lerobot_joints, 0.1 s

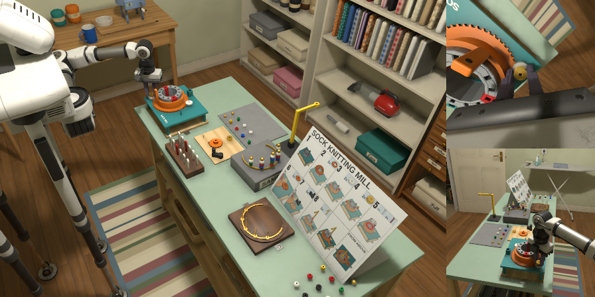R joints -90 96 78 121 78 98 94, 592 197 101, 0 0 -100, -81 58 0, 23. Torso joints 546. Base. Camera 179 -1167 1083, 36 62 -69, 86 -50 0
{"j1.pos": -90.2, "j2.pos": 96.0, "j3.pos": 77.8, "j4.pos": 121.0, "j5.pos": 78.4, "j6.pos": 97.5, "j7.pos": 93.6, "grip.pos": 21, "t1.pos": 546.3, "forward.pos": 0.0, "left.pos": 0.0, "turn_left.pos": 0.0}

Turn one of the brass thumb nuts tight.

{"j1.pos": -90.0, "j2.pos": 94.8, "j3.pos": 77.5, "j4.pos": 121.2, "j5.pos": 79.3, "j6.pos": 98.4, "j7.pos": 122.8, "grip.pos": 14, "t1.pos": 548.0, "forward.pos": 0.0, "left.pos": 0.0, "turn_left.pos": 0.0}
